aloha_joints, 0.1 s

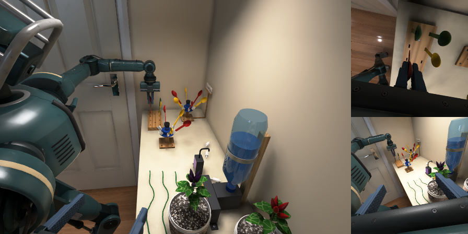R joints -10 37 71 140 -49 93 -21, 239 -284 318, 51 83 -24, 85 -52 2, 110. L joints 103 69 -105 82 97 -88 -92, 472 463 136, -1 -3 -100, 97 -25 -1, 9. Torso joints 373. Base. Camera 277 -488 619, 30 80 -52, 94 -33 4
[1.803, 1.204, -1.835, 1.427, 1.687, -1.544, -1.609, 0.08, -0.176, 0.642, 1.237, 2.447, -0.864, 1.625, -0.361, 1.00, 0.373, 0.000, 0.000, 0.000]

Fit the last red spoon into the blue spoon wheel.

[1.889, 1.235, -1.853, 1.653, 1.618, -1.551, -1.537, 0.06, -0.176, 0.643, 1.237, 2.447, -0.863, 1.625, -0.360, 1.00, 0.373, 0.000, 0.000, 0.000]
